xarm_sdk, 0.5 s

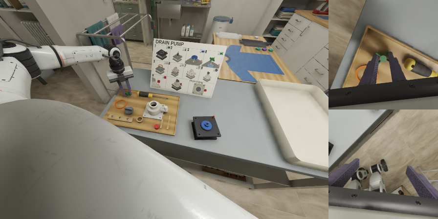R 321 -320 266, 0 0 -100, -50 -86 -1, 128. L 445 515 30, 0 0 -100, 83 -55 0, 27. Base. Head 32 52. Camera 134 40 526, 52 32 -79, 53 -85 0
right.set_servo_cartesian([320.6, -319.9, 265.7, -179.7, 0.0, -30.3])
right.set_gripper_position(850)
left.set_servo_cartesian([445.0, 515.1, 29.8, 179.8, 0.0, 56.5])
left.set_gripper_position(178)
base.move(0.0, 0.0, 0.0)
head.move(32.0, 52.3)

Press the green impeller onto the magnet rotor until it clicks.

right.set_servo_cartesian([320.5, -320.0, 265.8, -179.7, 0.0, -30.3])
left.set_servo_cartesian([447.1, 451.6, 109.6, 180.2, -0.1, 60.7])
left.set_gripper_position(0)
